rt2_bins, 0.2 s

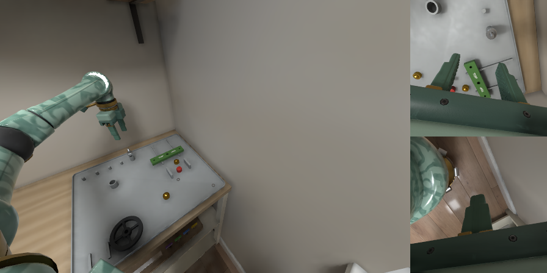R 151 -289 466, 19 -5 -98, 66 -73 17, 0. L 476 554 1048, -1 0 -100, 92 38 -1, 56. Base. Head 20 38. Camera 137 30 1415, 74 27 -61, 34 -94 0

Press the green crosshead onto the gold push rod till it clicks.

0 128 128 128 128 128 128 255 145 102 110 129 129 148 125 128 128 128 128 128
